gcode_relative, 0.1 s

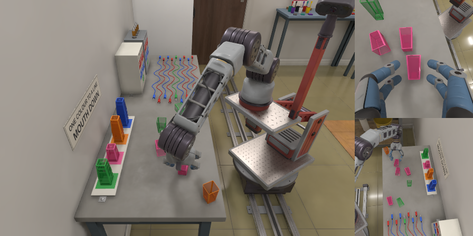R 862 202 64, -33 -39 -86, -77 64 0, 57, tips 19 -36 147, 18 37 147, -18 36 147, -18 -36 147. Base. Camera 1152 667 680, -39 -69 -61, -87 50 0

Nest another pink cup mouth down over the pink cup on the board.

G91 G1 X-0.9 Y-1.5 Z-7.0 A0.0 B0.0 C0.0 S47.5
M100 (thumb) 0.0 0.9 0.0
M100 (middle) 0.0 -1.0 0.0
